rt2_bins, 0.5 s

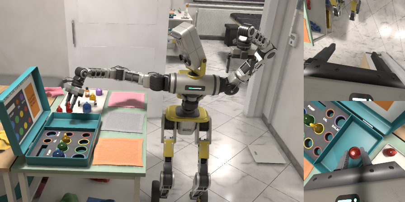R 154 -737 129, 39 -31 -87, -62 -79 0, 34. L 287 184 441, 0 0 -100, 0 100 0, 110. Base. Camera 1758 -276 955, -90 1 -43, -1 100 5

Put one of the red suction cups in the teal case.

0 209 144 128 129 127 197 182 128 128 128 128 128 128 0 128 128 128
